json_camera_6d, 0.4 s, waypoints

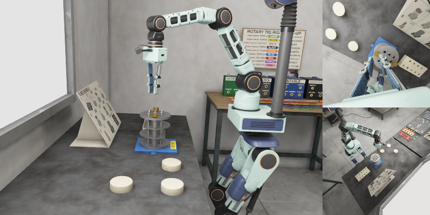R -35 -83 1251, -5 97 24, -70 -20 68, 22. Base. Camera 1360, 4 -97 -23
{"arm": {"position": [-0.035, -0.083, 1.251], "rotation": [-0.711, 0.132, -0.690, -0.701, -0.201, 0.684], "gripper": 0.022}, "base": [0.000, 0.000, 0.000]}

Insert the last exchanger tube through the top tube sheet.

{"done": true}
